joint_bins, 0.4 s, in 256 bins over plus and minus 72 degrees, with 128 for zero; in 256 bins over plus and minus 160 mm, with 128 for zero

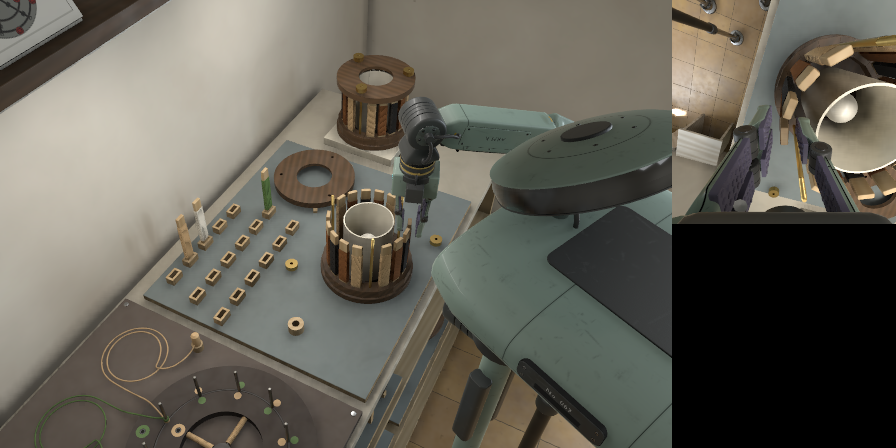R joints 84 110 -45 134 -44 104 108, 458 -30 1033, 1 -1 -100, 70 71 0, 24. Torso joints 601. Base. Camera -141 603 1916, 56 -42 -72, -60 -80 0

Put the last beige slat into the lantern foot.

127 131 131 122 132 132 127 51 128 128 128 128
